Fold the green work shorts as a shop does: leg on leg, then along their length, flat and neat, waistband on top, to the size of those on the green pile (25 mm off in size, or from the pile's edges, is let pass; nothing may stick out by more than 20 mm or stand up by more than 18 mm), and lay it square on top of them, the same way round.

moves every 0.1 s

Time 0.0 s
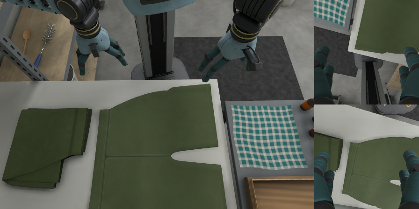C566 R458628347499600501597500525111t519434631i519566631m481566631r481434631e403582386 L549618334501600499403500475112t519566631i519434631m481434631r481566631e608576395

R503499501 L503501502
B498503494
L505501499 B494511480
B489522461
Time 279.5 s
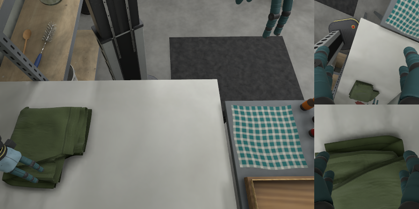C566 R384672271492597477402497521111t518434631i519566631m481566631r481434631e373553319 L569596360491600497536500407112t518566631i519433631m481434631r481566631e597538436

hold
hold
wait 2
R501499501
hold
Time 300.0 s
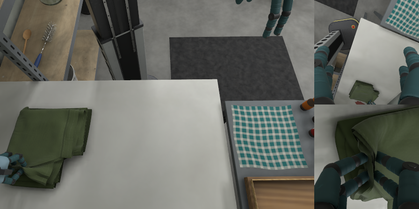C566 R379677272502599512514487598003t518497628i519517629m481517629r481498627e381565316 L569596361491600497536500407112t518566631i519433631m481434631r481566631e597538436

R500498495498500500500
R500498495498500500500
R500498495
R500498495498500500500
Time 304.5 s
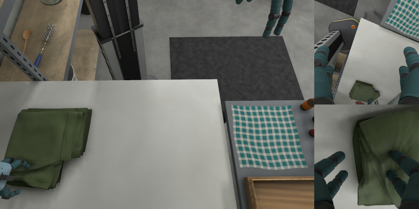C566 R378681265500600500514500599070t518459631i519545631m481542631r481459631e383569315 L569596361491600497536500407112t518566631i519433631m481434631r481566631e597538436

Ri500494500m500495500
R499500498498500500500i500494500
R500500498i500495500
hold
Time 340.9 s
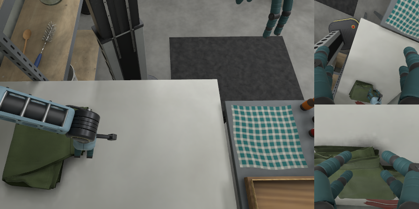C566 R437669293471596506497505400046t519469631i519532631m481532631r481467631e397568304 L569596361491600497536500407112t518566631i519433631m481434631r481566631e597538436

R467499485502501495500i500502500m500501500
R466500485502502495500
R465500485502502495500
R465500485501502494500
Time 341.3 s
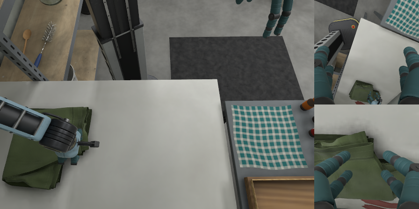C566 R426669288477597509496508400050t519467631i519533631m481533631r481467631e390564307 L569596361491600497536500407112t518566631i519433631m481434631r481566631e597538436

R465500484501501494500
R465500484501501494500
R464500484502501495500
R464500484502501495500
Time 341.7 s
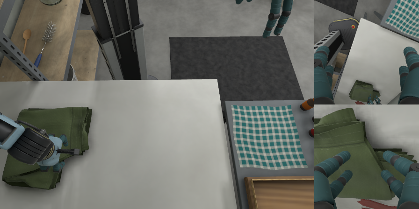C566 R414670283484598510495510401050t519467631i519533631m481533631r481467631e384560310 L569596361491600497536500407112t518566631i519433631m481434631r481566631e597538436

R465500484502501495500
R466500484501501495500
R466500484501502495500
R467501485501502495500
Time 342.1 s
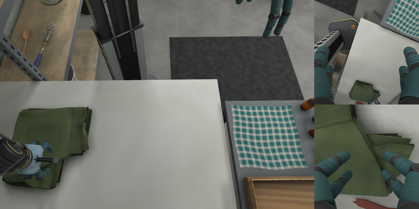C566 R403670278490599513494512401050t519467631i519533631m481533631r481467631e381557312 L569596360491600497536500407112t518566631i519433631m481434631r481566631e597538436

R468501485501501495500
R469501486501501496500
R470501486501501496500
R472501487501501496500
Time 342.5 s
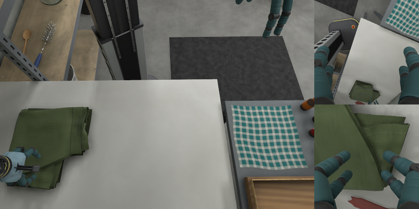C566 R392670273495599514493514401050t519467631i519533631m481533631r481467631e380557313 L569596360491600497536500407112t518566631i519433631m481434631r481566631e597538436

R473502488501501497500
R475502489501501497500
R477501489
R480501491500500497500
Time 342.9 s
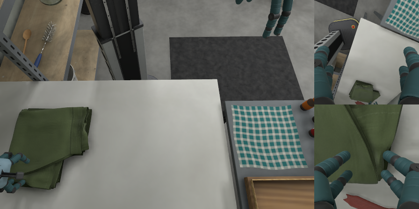C566 R384671270499599516493515401050t519467631i519533631m481533631r481467631e381560313 L569596360491600497536500407112t518566631i519433631m481434631r481566631e597538436

R483501492500500498500e503514504
R487501495e501515507
hold
R495500501500501500500
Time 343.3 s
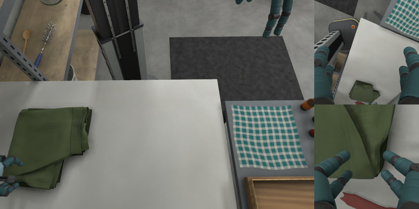C566 R380672268501599516493516401050t519467631i519533631m481533631r481467631e382564314 L569596360491600497536500407112t518566631i519433631m481434631r481566631e597538436

R499499501
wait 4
R501499501
hold
hold
hold
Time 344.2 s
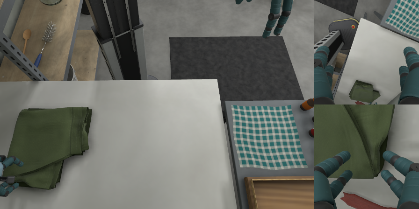C566 R380672268501599516493516402050t519467631i519533631m481533631r481467631e382564315 L569596360491600497536500407112t518566631i519433631m481434631r481566631e597538436

Rt500498500i500502500m500502500r500498500
R500501502500503500500
R499503502500507500500
R498505502499509500500
R498506502499510500500
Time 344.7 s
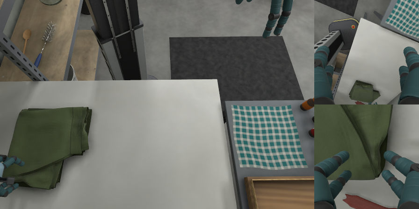C566 R380673268502599516487516402053t519465631i519535631m481534631r481465631e382565315 L569596360491600497536500407112t518566631i519433631m481434631r481566631e597538436

R498506502499510500500
R498506501499510500500
R499506501500509500500
R499506501500509500500
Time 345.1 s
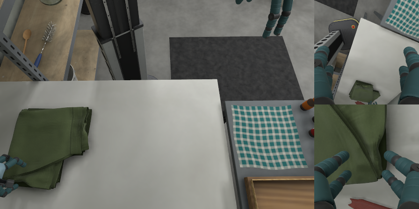C566 R379675268504599515476515404053t519465631i519535631m481535631r481465631e383567315 L569596360491600497536500407112t518566631i519433631m481434631r481566631e597538436

R499506502500507500500
R499506501499505500500
R500506501
R500506501
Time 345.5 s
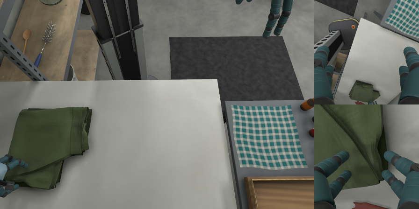C566 R379677268505599514469515406053t519465631i519535631m481535631r481465631e385569315 L569596360491600497536500407112t518566631i519433631m481434631r481566631e597538436

R500507502
R500507502
R500507501
R500506501
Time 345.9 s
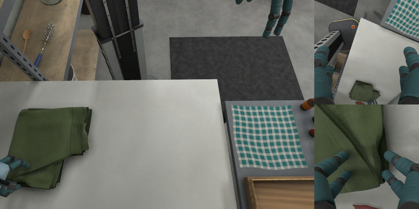C566 R379680268505599514469515406053t519465631i519535631m481535631r481465631e387572315 L569596360491600497536500407112t518566631i519433631m481434631r481566631e597538436

R500505501
R500504501
R500504501
R501504501
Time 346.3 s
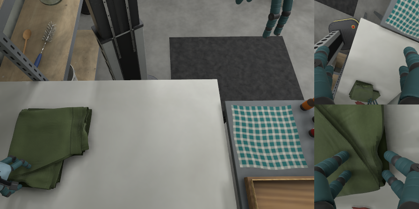C566 R379682268505599514469515406053t519465631i519535631m481535631r481465631e389574314 L569596360491600497536500407112t518566631i519433631m481434631r481566631e597538436

R500504501500501500500
R500504501
hold
hold
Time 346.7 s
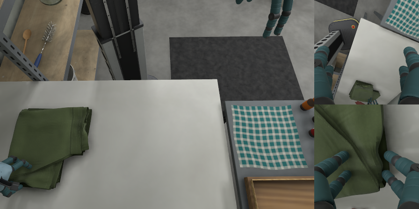C566 R379683268505599514469515406053t519465631i519535631m481534631r481465631e391575314 L569596361491600497536500407112t518566631i519433631m481434631r481566631e597538436

R500499501t500499500
hold
Rm500501501
Rr500499500
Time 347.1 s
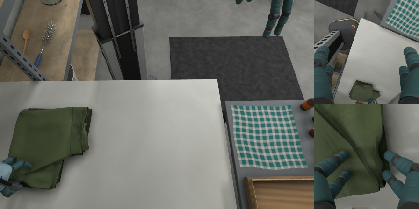C566 R379682268505599514468515406054t519465631i519535631m481534631r481465631e390575314 L569596360491600497536500407112t518566631i519433631m481434631r481566631e597538436

R500500501
Rm500502500
Rt500505500i500495500m500496500r500505500
R500501502m500495500
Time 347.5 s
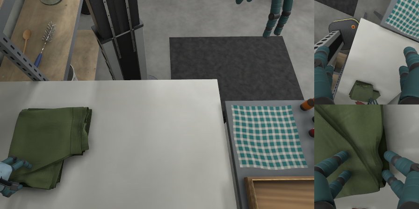C566 R379682268505599514468515406052t519466631i519534631m481534631r481465631e390575314 L569596361491600497536500407112t518566631i519433631m481434631r481566631e597538436

Rt500505500i500495500r500505500
R500501503t500505500i500495500m500495500r500505500
R500501504t500505500i500495500m500495500r500505500
Rt500505500i500495500m500495500r500505500
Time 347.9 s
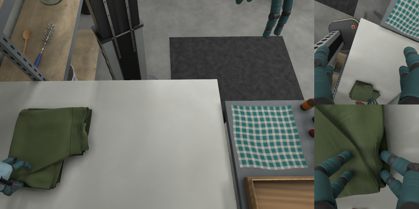C566 R379682269505599514469515406041t519471631i519528631m481531631r481469631e390575314 L569596361491600497536500407112t518566631i519433631m481434631r481566631e597538436

R500500504t500506500i500495500m500495500r500505500
R501501503t500506500i500495500m500494500r500505500
R501501503t500506500i500495500m500494500r500505500
R500501503t500506500i500495500m500494500r500506500
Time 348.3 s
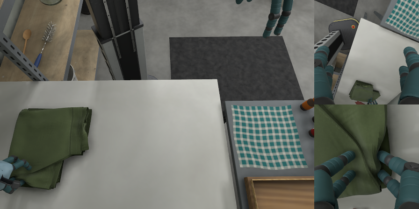C566 R379682269505599514469515406031t519475632i519523631m481526631r481473631e389574315 L569596361491600497536500407112t518566631i519433631m481434631r481566631e597538436

R500501503t500507500i500495500m500494500
R500501503t500507499i500495500m500494500r500506500
R500501503t500502499i500495500m500494500r500506500
Ri500494500m500493500r500506500
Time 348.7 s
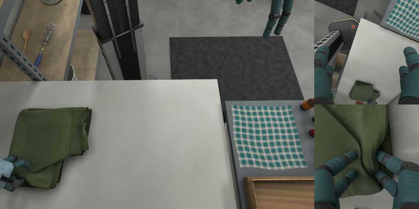C566 R379682270505599514469515406024t519479632i519519631m481521632r481477632e388573315 L570596361491600497536500407112t518566631i519433631m481434631r481566631e597538436

R500502502m500493499r500507499
R500501503i500494500m500492499r500507499
R501501503i500493499m500492499r500503499
R500501503i500493499m500493499
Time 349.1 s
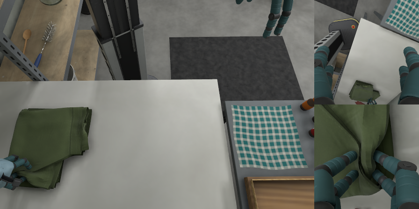C566 R380682271505599514468515406020t519479631i519515632m481516632r481478632e387573315 L569596361491600497536500407112t518566631i519433631m481434631r481566631e597538436

R500502503i500493499m500492499
R500501503i500493499m500492499
Ri500497499m500492499r500502500
R500501503t500503499i500493497m500493497r500506498
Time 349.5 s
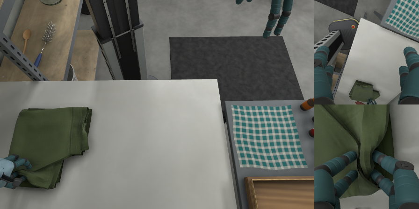C566 R380682271505599514469515406018t519478631i519513633m481512633r481477632e386572315 L569596360491600497536500407112t518566631i519433631m481434631r481566631e597538436

Rt500509498i500485494m500486494r500514496
Rt500513496i500478490m500480490r500521493
Rt500513495i500478489m500479489r500522492
Rt500513496
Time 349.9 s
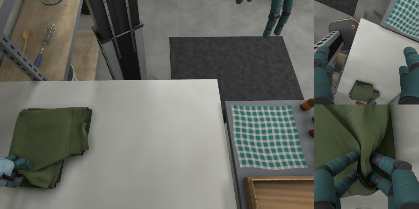C566 R380682271505599514469515406007t518482630i519506630m481508630r481481631e386572315 L570596361491600497536500407112t518566631i519433631m481434631r481566631e597538436

Rt500511496
hold
hold
R499500501
R499498501
